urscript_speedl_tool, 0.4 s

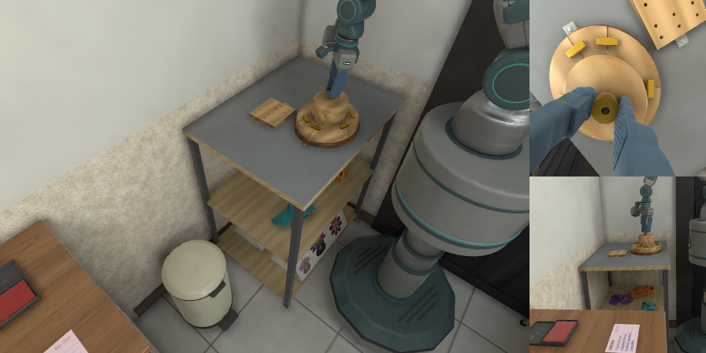R 212 567 882, -9 99 4, -3 -4 100, 27. Base. Camera 705, 0 75 67, 100 0 0

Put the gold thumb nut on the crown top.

speedl(in_tool([-0.009, 0.000, 0.000, -0.05, -0.02, 0.61]), a=5)
rq_move(205)
set_base([0.000, 0.000, 0.000])
